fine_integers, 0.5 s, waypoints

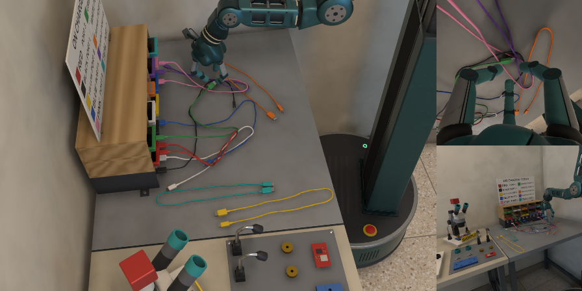R 471 39 58, -1 -13 -99, -92 -38 7, 32, tips 0 -22 152, 26 15 153, -19 11 153. Base. Camera 245 1081 1058, 13 -61 -78, -99 -14 -6
47085,3868,5830,25128,-16739,950,3218,0,-2182,15227,2597,1499,15326,-1851,1068,15293,0,0,0

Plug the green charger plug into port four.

47054,3416,5424,24890,-16986,920,3245,0,-2196,15231,2607,1492,15344,-1815,1017,15306,5,0,0
